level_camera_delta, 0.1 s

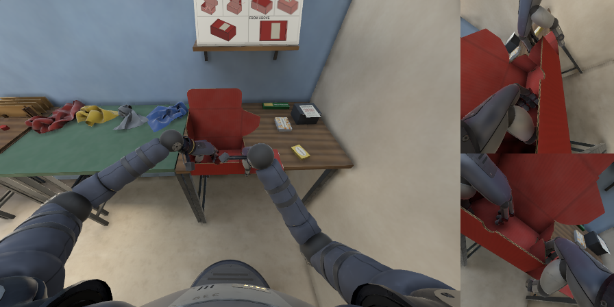R 67 516 381, 0 100 1, -2 -1 100, 48, tips 15 15 125, 20 78 125, 4 78 125, -12 78 121, -27 78 109. L -101 537 426, -5 99 14, -87 2 -49, 45, tips 15 -16 124, 21 -77 125, 4 -76 125, -13 -77 121, -28 -79 109. Base. Head 1 49. Camera 1426, 0 75 66, 100 0 0

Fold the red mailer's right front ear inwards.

R489503502500500500480t500510500i501489500m500488500r500489500l500488500 L499516501499500501496t503494500i500495500m500500500r500500500l500500500 B500500500 E499500
